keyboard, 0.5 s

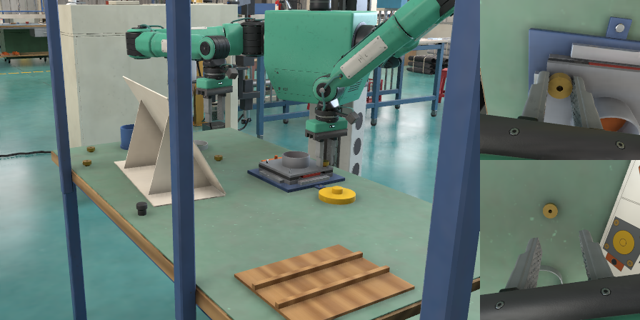R -75 341 1639, -1 100 -1, -68 -1 -73, 42. L 241 430 1472, 0 100 3, -88 1 -47, 24. Base. Camera 1262, 0 28 96, 100 -1 0

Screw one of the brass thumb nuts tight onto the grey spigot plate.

L> a1 e63 j1 x24
